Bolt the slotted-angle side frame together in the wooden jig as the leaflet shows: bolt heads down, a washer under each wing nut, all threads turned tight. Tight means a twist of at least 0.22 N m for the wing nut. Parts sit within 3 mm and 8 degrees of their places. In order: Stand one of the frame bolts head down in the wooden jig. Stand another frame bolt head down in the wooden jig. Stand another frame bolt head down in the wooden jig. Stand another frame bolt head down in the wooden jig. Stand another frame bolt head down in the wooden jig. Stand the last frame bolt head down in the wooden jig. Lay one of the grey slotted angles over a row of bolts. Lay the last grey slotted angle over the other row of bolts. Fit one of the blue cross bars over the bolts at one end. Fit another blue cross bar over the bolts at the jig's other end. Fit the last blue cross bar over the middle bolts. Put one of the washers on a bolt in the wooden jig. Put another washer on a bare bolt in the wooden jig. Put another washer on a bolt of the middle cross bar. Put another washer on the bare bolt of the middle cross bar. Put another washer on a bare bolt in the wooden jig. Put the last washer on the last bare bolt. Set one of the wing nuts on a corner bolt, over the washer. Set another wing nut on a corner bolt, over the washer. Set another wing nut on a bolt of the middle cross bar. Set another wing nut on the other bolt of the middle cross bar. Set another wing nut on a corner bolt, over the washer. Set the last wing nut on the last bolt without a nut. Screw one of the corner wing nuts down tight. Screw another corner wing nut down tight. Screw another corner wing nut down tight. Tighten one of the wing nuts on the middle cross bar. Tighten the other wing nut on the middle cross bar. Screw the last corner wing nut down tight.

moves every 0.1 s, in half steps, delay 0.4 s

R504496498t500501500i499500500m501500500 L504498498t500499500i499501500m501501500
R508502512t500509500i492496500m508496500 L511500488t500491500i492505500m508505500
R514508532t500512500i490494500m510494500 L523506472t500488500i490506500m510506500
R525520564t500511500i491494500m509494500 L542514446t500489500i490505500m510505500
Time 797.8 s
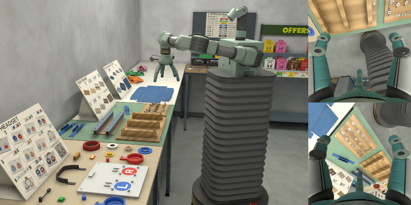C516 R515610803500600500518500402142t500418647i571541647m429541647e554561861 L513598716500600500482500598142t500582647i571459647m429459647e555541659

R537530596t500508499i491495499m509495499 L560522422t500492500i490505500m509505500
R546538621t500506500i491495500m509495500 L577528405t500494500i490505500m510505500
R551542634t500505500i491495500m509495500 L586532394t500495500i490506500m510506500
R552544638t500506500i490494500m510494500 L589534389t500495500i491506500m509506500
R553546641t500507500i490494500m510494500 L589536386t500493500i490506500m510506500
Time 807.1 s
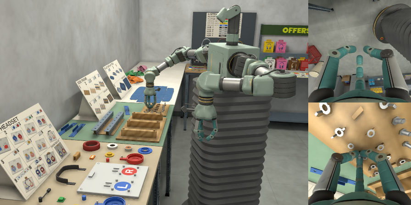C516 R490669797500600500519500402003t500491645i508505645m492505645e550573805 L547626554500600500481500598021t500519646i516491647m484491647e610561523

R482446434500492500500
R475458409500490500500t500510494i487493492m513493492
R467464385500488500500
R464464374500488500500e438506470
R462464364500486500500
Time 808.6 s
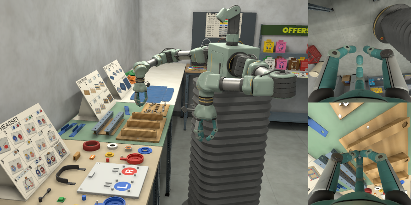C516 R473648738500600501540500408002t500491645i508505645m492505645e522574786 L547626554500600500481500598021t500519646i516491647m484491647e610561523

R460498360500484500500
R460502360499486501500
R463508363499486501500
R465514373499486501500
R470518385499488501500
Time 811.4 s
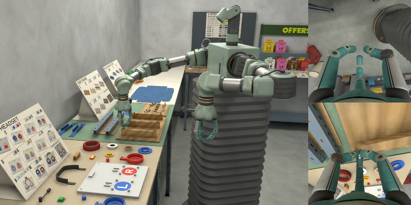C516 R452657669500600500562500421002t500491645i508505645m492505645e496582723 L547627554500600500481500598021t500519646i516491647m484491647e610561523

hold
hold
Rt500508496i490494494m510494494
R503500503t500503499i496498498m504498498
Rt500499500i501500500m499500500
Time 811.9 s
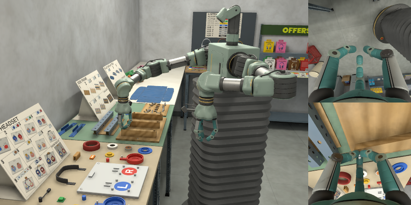C516 R452660669500600500562500421002t500491645i508505645m492505645e496584722 L547627554500600500481500598021t500519646i516491647m484491647e610561523

Rt500498500i502501500m498501500
Rt500498500
hold
R503494503t500497499i503502500m497502500
R502476504t500495500i506504501m494504501
R503454508t500495501i506504502m493504502
R515436525i504502501m496502501
R529432546t500498501
R541450573
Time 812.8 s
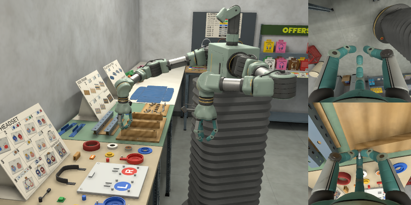C516 R452660669500600500562500421009t500487645i511506645m489506645e496584722 L547627554500600500481500598021t500519646i516491647m484491647e610561523

R552472594
R564492613
R570496624
R575498631
R576498633
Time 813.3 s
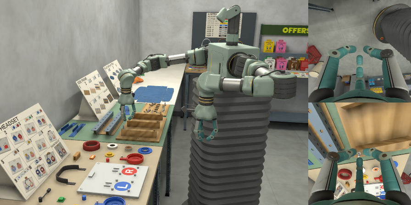C516 R457648677499600500562501421020t500482646i515509646m485509646e496577733 L547627554500600500481500598021t500519646i516491647m484491647e610561523

R578498634
R578498634
R576498633
R576500633
R576500633
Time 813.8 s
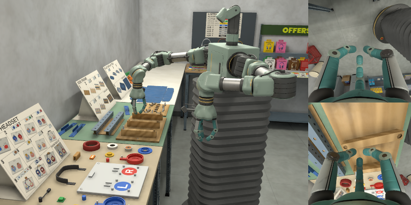C516 R473648705499600500562501421020t500482646i516509646m485509646e505576763 L547627554500600500481500598021t500519646i516491647m484491647e611561523

R575502634
R576508633
R575518631
R575530629
R572540626
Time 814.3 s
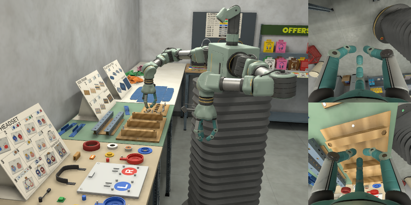C516 R489648735499600500562500421020t500482646i516509646m485509646e526573790 L547627554500600500481500598021t500519646i516491647m484491647e610561523

R569544617
R561542608
R549534583
R535524559
R520512532
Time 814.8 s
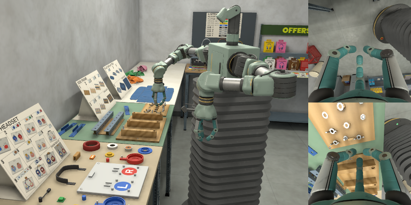C516 R506654764500600500562500421020t500482646i516509646m485509646e552568806 L547626554500600500481500598021t500519646i516491647m484491647e610561523

hold
hold
hold
hold
hold
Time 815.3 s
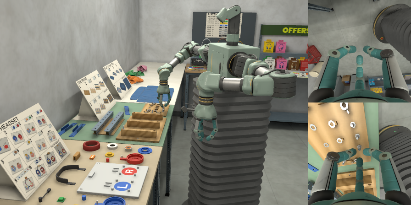C516 R514661780500600500562500421020t500482646i516509646m485509646e565564810 L547626554500600500481500598021t500519646i516491647m484491647e610561523

R501498499
hold
R501498496
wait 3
R501514501
R502530504
R502542504
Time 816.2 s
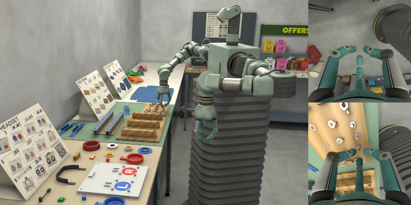C516 R514661779500600500562500421020t500482646i516509646m485509646e565564810 L547626554500600500481500598021t500519646i516491647m484491647e610561523

R502540504t500504500i497498500m503498500
R503526503t500505500i496498500m504498500
Rt500505500
Rt500505500i496498500m504498500
Ri496498500m504498500
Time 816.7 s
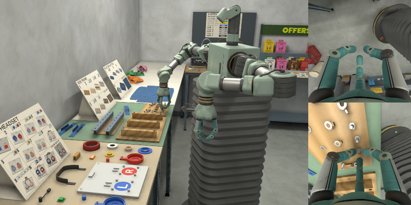C516 R514666780500600500562500421020t500482646i516509646m485509646e563566810 L547626554500600500481500598021t500519646i516491647m484491647e610561523

Rt500501499i499499499m501499499
Rt500505497i493496496m507496496
Rt500509496i489494494m511494494
R500494500t500507497i491495496m509495496
R501476499t500508497i491495495m510494495
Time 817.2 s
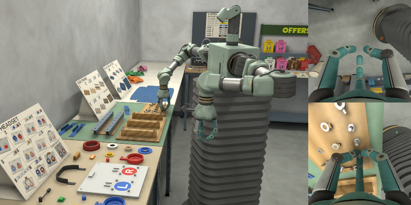C516 R514669780500600500562500421007t500490647i510506647m490506647e561567809 L547626554500600500481500598021t500519646i516491647m484491647e610561523

R498456496i490494494
R492440482500502500500
R484434461500504500500t500507496i491495494m509494494
R470440435500506500500i492496495m508495495
R458450410500508500500t500506497i492496496
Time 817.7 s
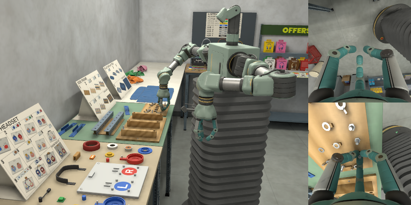C516 R514667780500600500562500421003t500491646i508505646m492505646e562567809 L547626554500600500481500598021t500519646i516491647m484491647e610561523

R446456390500510500500
R441458378500510500500i491495495m508494495e395520460
R437462371500510500500e383520447
R436468368500512500500
R441480367499512499500
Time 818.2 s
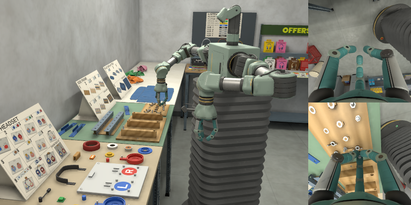C516 R508654767500600500558500419003t500491646i509505645m492505646e559566809 L547626554500600500481500598021t500519646i516491647m484491647e610561523

R443490364500512500500
R456496359500512500500
R470496355499512501500
R491498353499512501500t500507496e408522393
R508498352499512501500
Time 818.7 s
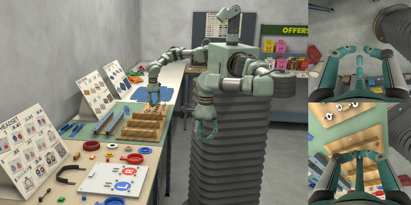C516 R494648738500600500551500414003t500491646i508505645m492505646e534571797 L547626554500600500481500598021t500519646i516491647m484491647e610561523

R519496352500512500500
R526498353500512500500t500508496m509494495
R528502354500512500500i490495494m510494494
R527506356499512501500
R524512365497512500500
